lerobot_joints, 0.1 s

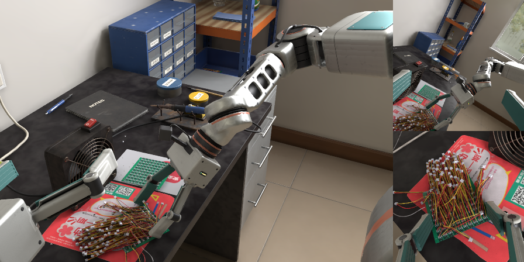R joints 85 27 -94 112 -155 62 31, 580 38 20, 43 52 -74, 77 -64 0, 93. L joints 41 59 -13 105 -62 74 -64, 564 255 307, 20 -98 -7, -94 -21 28, 144. Torso joints 191. Camera 220 562 629, 36 -76 -54, -90 -43 1
{"right_j1.pos": 85.2, "right_j2.pos": 27.4, "right_j3.pos": -94.0, "right_j4.pos": 112.2, "right_j5.pos": -154.8, "right_j6.pos": 61.7, "right_j7.pos": 30.9, "right_grip.pos": 64, "left_j1.pos": 40.7, "left_j2.pos": 59.1, "left_j3.pos": -12.7, "left_j4.pos": 104.9, "left_j5.pos": -62.2, "left_j6.pos": 73.7, "left_j7.pos": -64.1, "left_grip.pos": 100, "t1.pos": 191.1}

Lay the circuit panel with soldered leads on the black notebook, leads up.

{"right_j1.pos": 90.1, "right_j2.pos": 21.7, "right_j3.pos": -95.6, "right_j4.pos": 108.2, "right_j5.pos": -147.7, "right_j6.pos": 72.8, "right_j7.pos": 30.3, "right_grip.pos": 64, "left_j1.pos": 41.0, "left_j2.pos": 59.1, "left_j3.pos": -12.8, "left_j4.pos": 104.8, "left_j5.pos": -62.3, "left_j6.pos": 73.8, "left_j7.pos": -64.0, "left_grip.pos": 100, "t1.pos": 190.4}
